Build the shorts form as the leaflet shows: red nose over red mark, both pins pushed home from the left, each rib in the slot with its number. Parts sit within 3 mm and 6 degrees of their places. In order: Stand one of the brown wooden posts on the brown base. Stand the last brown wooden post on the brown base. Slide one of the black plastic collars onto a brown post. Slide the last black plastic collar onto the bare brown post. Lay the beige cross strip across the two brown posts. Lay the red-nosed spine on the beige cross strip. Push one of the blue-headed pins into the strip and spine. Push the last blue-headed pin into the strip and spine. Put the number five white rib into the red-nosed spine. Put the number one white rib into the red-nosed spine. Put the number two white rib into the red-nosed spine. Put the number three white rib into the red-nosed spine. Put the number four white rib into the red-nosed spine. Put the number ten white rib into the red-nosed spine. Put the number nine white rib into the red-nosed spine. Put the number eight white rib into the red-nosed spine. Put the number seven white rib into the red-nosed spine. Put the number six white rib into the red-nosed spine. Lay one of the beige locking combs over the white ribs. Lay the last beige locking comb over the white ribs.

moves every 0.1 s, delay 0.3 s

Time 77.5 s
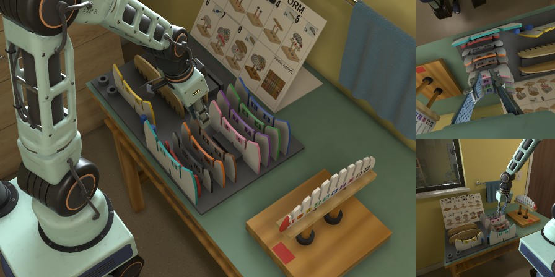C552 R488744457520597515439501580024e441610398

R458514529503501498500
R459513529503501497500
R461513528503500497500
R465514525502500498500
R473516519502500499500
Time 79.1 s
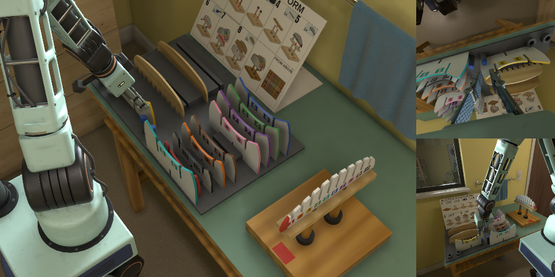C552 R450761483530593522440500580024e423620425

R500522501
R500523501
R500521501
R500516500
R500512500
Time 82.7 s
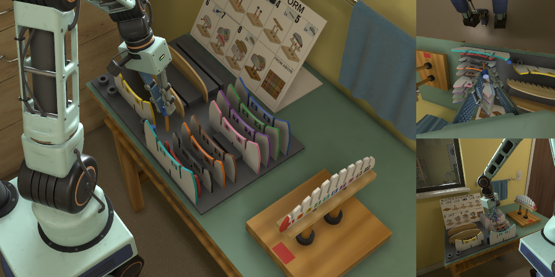C552 R470744464521596484416526547016e441615413

R522505479486489502500
R522505479485489502500
R522505479485490502500
R521505479485490501500
R521504479485489501500
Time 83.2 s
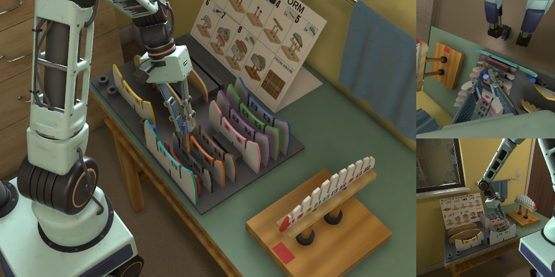C552 R482746452523590463408532521016e447619421

R522504479485489502500
R522505479485489502500
R522505479485489502500
R521504479486489502500
R521504479486489502500
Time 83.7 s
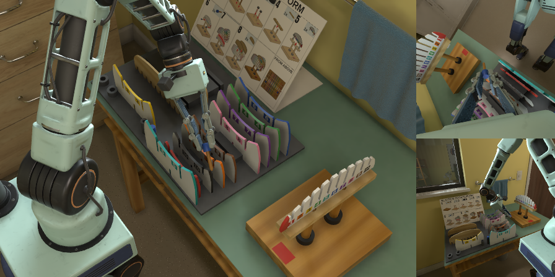C552 R494749441530578444405531493016e453625430

R521504479485489502500
R522505479485489502500
R522505480486490502500
R522504480486490502500
R521504480485489502500
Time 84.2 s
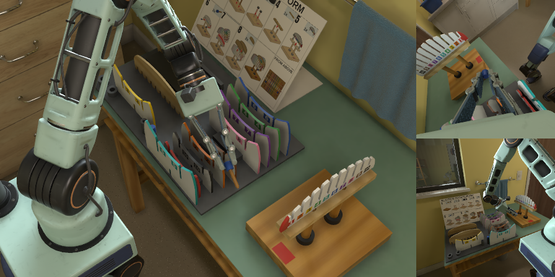C552 R507751430540561432408521466016e458633438

R520504480486489502500
R519505480488491502500
R518507482491493501500
R513507485
R508506490498499500500
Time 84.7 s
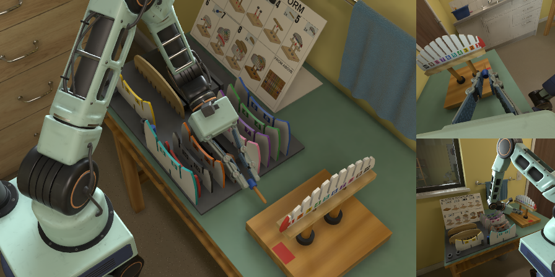C552 R519754419552544426417506445016e463642445

R504503495
R501502499500499500500
hold
hold
R502500499499501500500
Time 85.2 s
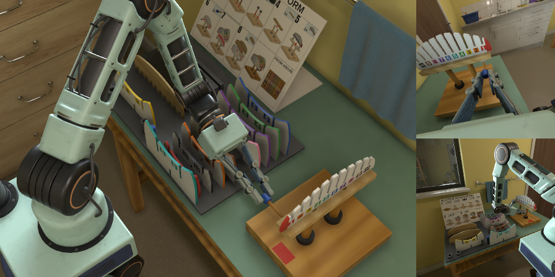C552 R525757412556537426420500440016e466647448

R503501497498502499500
R504501495
R505501495499500499500
R505501494
R505501493
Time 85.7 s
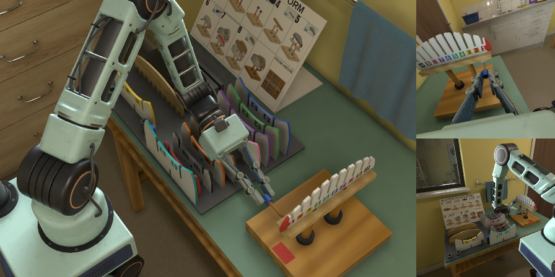C552 R526758411556536425420499440016e466648449

R506500491
R507499489
R507499490
R507500491
R507500491
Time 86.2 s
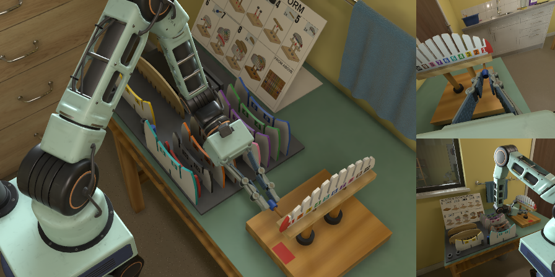C552 R529758408556535425420500440016e468649448

R506500491
R505500492
R504500494
R503500496
R502500498
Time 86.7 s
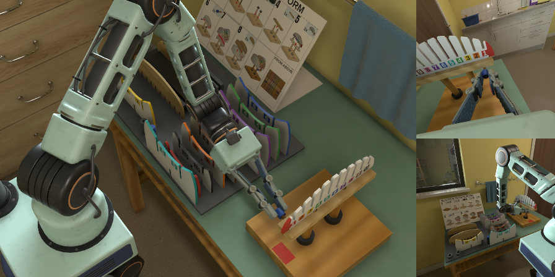C552 R533758403556535425420500440016e470649447

hold
hold
R499500501
hold
hold
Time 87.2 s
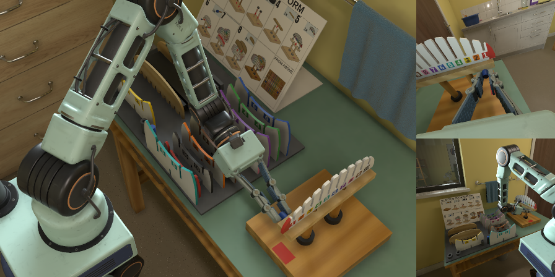C552 R534758401556535425420500440016e471649446

hold
R500500501
R499500501
R499500501
hold
hold
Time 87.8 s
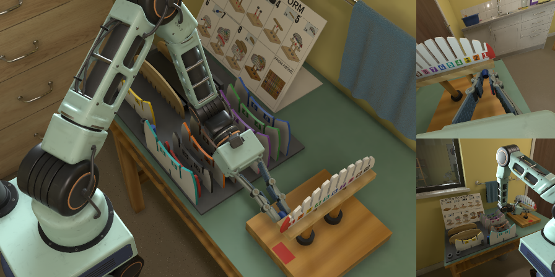C552 R534758401556535425420500440016e471649447

R500500500500501500513
hold
hold
hold
hold
R498500503
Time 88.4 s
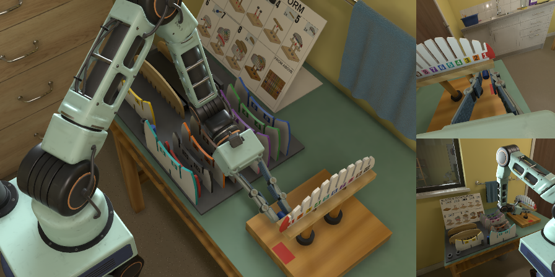C552 R533758401555535424419500441029e471649447

R495500507
R491500513
R489500515
R490499513
R493500509
hold
